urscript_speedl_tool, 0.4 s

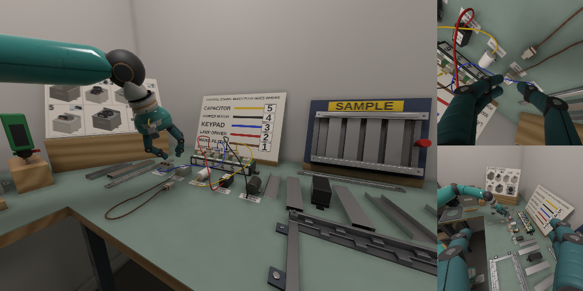R 232 -246 142, -65 43 63, 67 -7 74, 126, tips 0 -75 146, 12 74 147, -12 74 147. L -146 131 427, 19 89 43, -93 30 -21, 22, tips 0 20 146, 12 -19 147, -12 -19 147. Base. Head 26 14. Camera 240, 0 25 97, 100 0 0

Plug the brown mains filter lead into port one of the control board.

speedl(in_tool([0.000, 0.000, 0.000, 0.00, 0.00, 0.00]), a=5) # right
rq_move(0) # right
set_thumb([0.000, 0.000, 0.000]) # right
set_index([0.000, 0.000, 0.000]) # right
set_middle([0.000, 0.000, 0.000]) # right
speedl(in_tool([0.050, 0.054, 0.027, -0.24, 0.65, 1.44]), a=5) # left
rq_move(211) # left
set_thumb([0.000, 0.000, 0.000]) # left
set_index([0.000, 0.000, 0.000]) # left
set_middle([0.000, 0.000, 0.000]) # left
set_base([0.000, 0.000, 0.000])
set_head([0.00, 0.00])
